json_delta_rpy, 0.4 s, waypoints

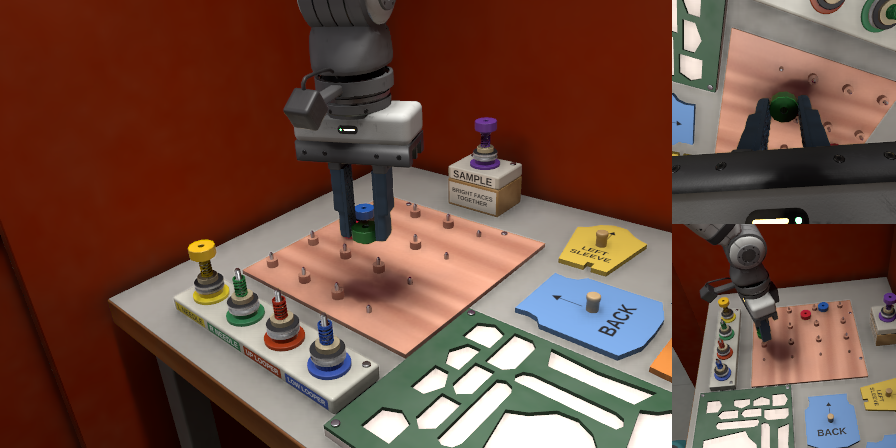R 531 -123 95, 0 0 -100, 16 99 0, 26. Base. Camera 7 -243 368, 86 25 -45, 23 -97 -9

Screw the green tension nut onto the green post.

{"arm": {"position": {"x": -35.0, "y": 82.7, "z": 7.1}, "rotation": {"roll": 0.3, "pitch": -0.2, "yaw": 16.4}, "grip": 0.15}}
